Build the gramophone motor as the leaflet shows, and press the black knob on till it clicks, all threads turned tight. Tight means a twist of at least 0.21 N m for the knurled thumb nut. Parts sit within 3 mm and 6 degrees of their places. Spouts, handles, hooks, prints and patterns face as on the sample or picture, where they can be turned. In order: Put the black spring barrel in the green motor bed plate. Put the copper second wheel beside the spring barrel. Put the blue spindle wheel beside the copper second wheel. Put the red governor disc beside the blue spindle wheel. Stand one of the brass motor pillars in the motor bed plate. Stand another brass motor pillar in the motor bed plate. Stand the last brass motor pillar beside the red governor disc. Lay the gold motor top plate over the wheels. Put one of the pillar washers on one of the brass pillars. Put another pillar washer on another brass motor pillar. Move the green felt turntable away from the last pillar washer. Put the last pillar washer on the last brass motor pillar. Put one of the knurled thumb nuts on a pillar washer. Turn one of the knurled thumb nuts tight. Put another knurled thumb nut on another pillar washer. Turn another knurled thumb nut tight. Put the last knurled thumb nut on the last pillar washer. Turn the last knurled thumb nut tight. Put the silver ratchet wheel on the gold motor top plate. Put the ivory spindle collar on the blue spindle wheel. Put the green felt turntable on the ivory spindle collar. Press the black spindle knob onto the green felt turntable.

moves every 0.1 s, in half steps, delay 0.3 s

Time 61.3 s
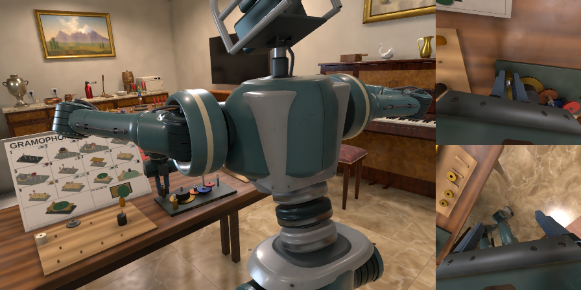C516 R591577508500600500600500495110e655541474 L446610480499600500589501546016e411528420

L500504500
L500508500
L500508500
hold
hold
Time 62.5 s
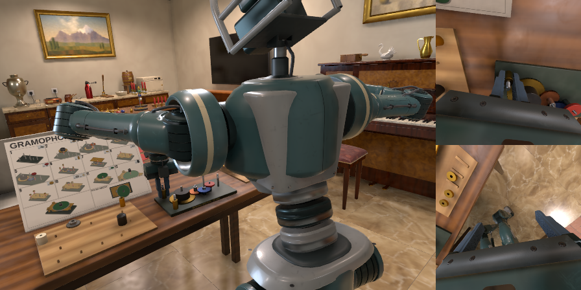C516 R591577508500600500600500495110e655541474 L446612480499600500589501546016e411529420

hold
L500490500
L500476500
L496454499
L489434498
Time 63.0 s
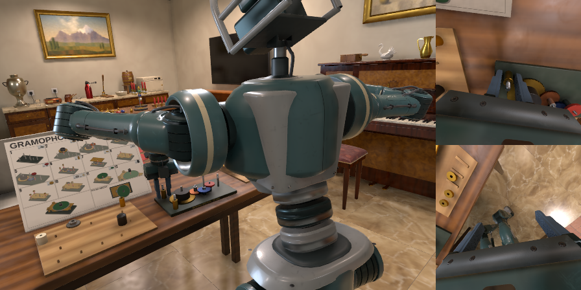C516 R591577508500600500600500495110e655541474 L446612480499600500589501546027e411529420

L466434493500498500505
L434458487500496500500
L407488478499494499500e484496446
L398510476499492499500
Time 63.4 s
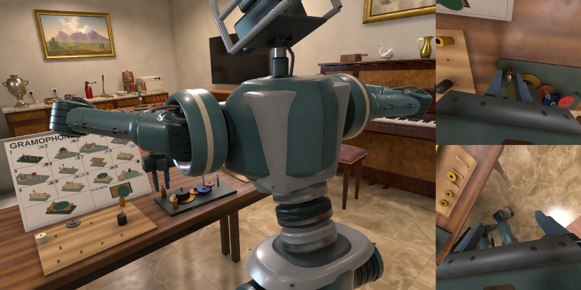C516 R591577508500600500600500495110e655541474 L444601480499600500589501546027e410524415

L397522477500492500500
L402526477500494500500
L420520482500494500500
L441514488
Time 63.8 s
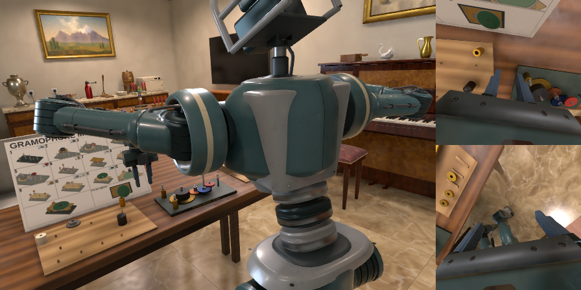C516 R590577508500600500600500495110e655541474 L425599476500600500586500550032e407525404

L466508493
hold
hold
hold
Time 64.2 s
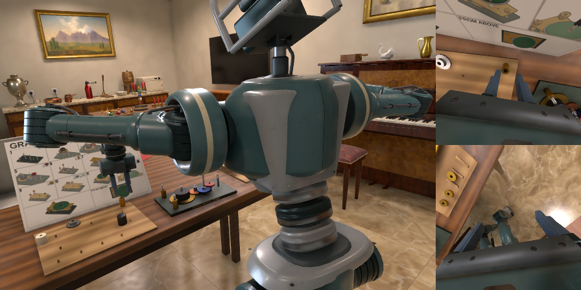C516 R590577508500600500600500495110e655541474 L410603472501600500585499553032e406528400

hold
L504508501
L508516500
L507524498e500502506
L504530498e500504508
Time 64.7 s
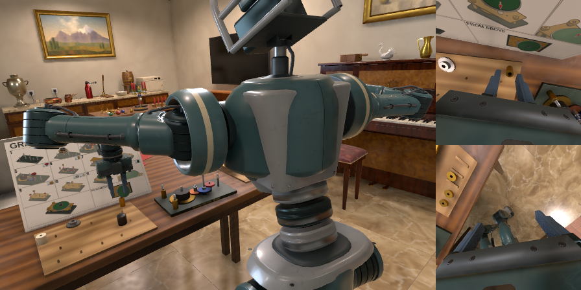C516 R590577508500600500600500495110e655541474 L409603472500600500585500553032e406528400

L501532501e502504510
L500530500e500512506
L500516500e500508503
hold
